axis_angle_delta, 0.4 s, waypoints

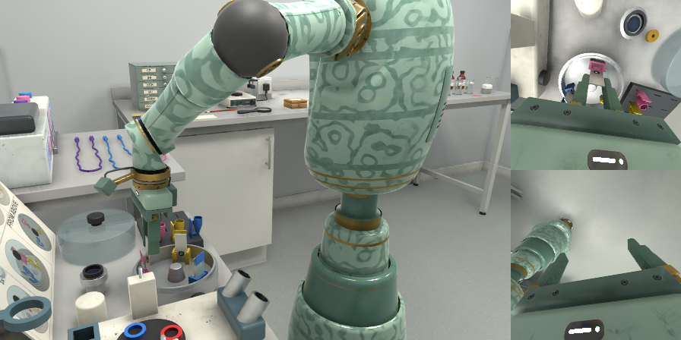R 185 -570 290, 0 0 -100, 0 -100 0, 110. L 308 492 104, 5 5 -100, 80 -60 1, 25. Base. Camera -139 1014 483, 38 -86 -33, -91 -41 1

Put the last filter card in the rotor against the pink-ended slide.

right position: 0.0 0.0 0.0
left position: 0.2 0.1 -0.4; rotation: 0.92 -0.33 0.23 0.1; gripper: 2.2
base: 0.0 0.0 0.0
